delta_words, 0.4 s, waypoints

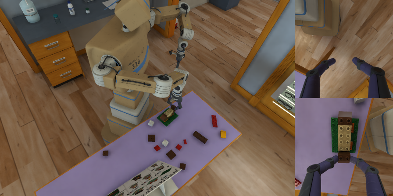R 204 1058 716, 0 100 0, -69 0 72, 25, tips 0 -21 145, 0 21 145. L 269 1054 1109, 0 100 -1, 27 0 96, 43, tips 0 31 146, 0 -29 147. Base. Camera 1861, 2 80 60, 100 -2 0

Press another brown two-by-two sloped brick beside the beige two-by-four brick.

R left 1 near 2 tipaway 0 close 15t500528486i500460478 L right 0 open 1t500500500i500500500 B500500500
